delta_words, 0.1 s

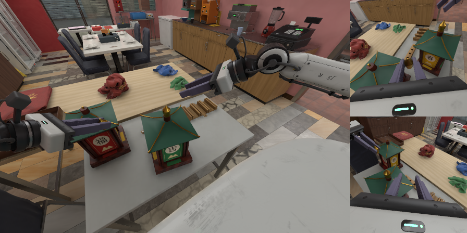R 42 259 400, -76 57 33, 40 0 92, 46. L -255 323 289, 42 58 70, 85 0 -52, 28. Base. Head -32 45. Camera 608, 0 71 71, 100 0 0

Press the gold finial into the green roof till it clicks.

R right 0 L left 34 up 33 away 23 ccw 5 close 28 B500500500 E501500
